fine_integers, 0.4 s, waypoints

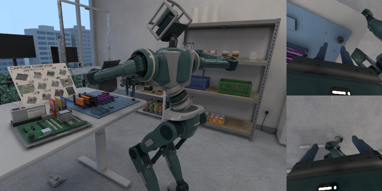R 140 -498 167, 1 1 -100, -91 -42 -1, 110. L 327 91 68, 0 0 -100, -92 -40 0, 42. Base. Camera -645 826 413, 72 -64 -28, -66 -75 3
14047,-49792,16739,-26368,16849,-102,11000,32713,9139,6808,26265,-17167,8,4224,0,0,0

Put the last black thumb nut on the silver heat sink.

14044,-49799,16733,-26360,16846,-103,11000,31775,6979,6290,26372,-16883,152,4224,4,-2,-1
